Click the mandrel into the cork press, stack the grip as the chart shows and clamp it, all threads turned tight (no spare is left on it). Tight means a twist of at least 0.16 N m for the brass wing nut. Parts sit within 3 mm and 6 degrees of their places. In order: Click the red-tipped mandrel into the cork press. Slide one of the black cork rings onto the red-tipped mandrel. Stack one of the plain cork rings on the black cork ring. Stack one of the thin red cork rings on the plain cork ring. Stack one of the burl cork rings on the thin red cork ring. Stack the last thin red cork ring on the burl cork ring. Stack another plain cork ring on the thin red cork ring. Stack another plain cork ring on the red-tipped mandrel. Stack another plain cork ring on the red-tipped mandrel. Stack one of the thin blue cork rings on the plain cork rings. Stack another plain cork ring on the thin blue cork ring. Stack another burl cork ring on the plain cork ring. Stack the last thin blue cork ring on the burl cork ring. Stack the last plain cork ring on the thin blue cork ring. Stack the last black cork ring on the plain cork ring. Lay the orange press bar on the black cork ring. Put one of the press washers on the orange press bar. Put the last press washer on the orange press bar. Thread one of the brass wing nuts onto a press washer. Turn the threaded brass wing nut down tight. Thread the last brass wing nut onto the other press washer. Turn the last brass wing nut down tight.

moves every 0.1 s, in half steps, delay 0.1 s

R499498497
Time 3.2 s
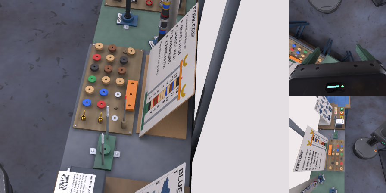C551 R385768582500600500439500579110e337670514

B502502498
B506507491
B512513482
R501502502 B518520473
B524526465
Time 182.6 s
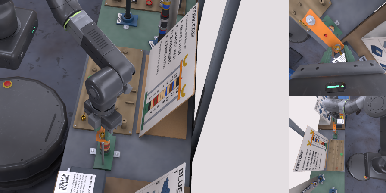C551 R487801451500600500574500433036e439703521

hold
R498478501
R494460506499500498496
R472462531
R449480556
R440500572500496500500
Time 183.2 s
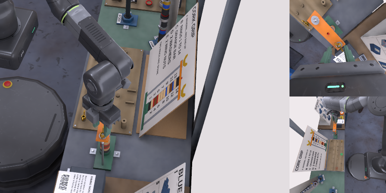C551 R484795453501600500574500433036e436698524

R443520580501490502500
R455542578501480502500
R469560569500470500500
R478574562500466500500
R484578560500464500500
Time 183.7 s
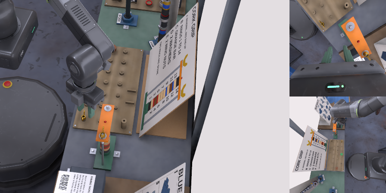C551 R472803472501600500583500444032e429688533

R486580559500464500500
R486580559500464500500
R486580559500464500500
R487578556500466500500
R487568549500470500500
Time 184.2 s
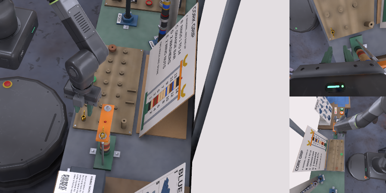C551 R468825488500600500597500475032e436692534

R491554540500476500500
R494530525500486500500
hold
hold
hold
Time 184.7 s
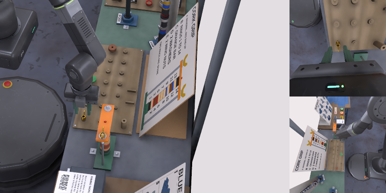C551 R466837496500600500600500492032e442697534

R501516502499502498500
R501534502
R501536502
R500524500
R498514501
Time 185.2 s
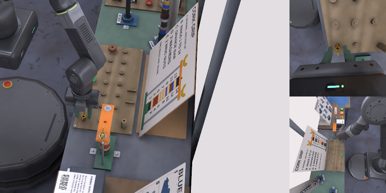C551 R467843496500600500600500491032e445701532

R498508501
R499502503
hold
R499498503500500500468
hold
hold
